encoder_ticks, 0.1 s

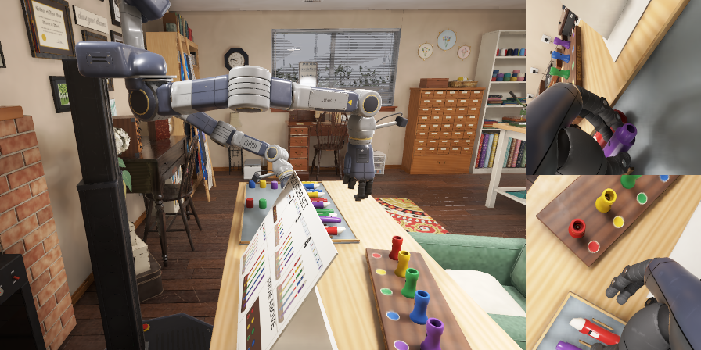R joints 42 95 -104 41 105 -84 107, 619 -385 206, 20 58 -79, -26 -75 -62, 53, tips 15 12 125, 24 80 126, 6 81 125, -10 40 66, -21 39 60. L joints -9 57 -74 49 81 -37 -70, 518 -213 50, 39 -17 -90, 26 96 -7, 18, tips 15 -30 124, 24 -63 125, 6 -63 125, -10 -40 61, -21 -40 55. Torso joints 676. Base. Camera 116 -1131 496, 27 92 -29, 96 -28 -1
2523,3126,861,2517,3240,1095,3266,53,15,12,125,24,80,126,6,81,125,-10,40,66,-21,39,60,1943,2701,1202,2610,2966,1627,1248,18,15,-30,124,24,-63,125,6,-63,125,-10,-40,61,-21,-40,55,676,0,0,2048

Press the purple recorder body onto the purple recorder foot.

2523,3126,861,2516,3240,1095,3266,54,15,13,125,24,81,126,6,81,126,-10,40,66,-21,39,60,1960,2730,1200,2658,2941,1594,1307,3,17,-47,119,23,-54,122,6,-55,122,-10,-40,58,-21,-39,54,676,0,0,2048
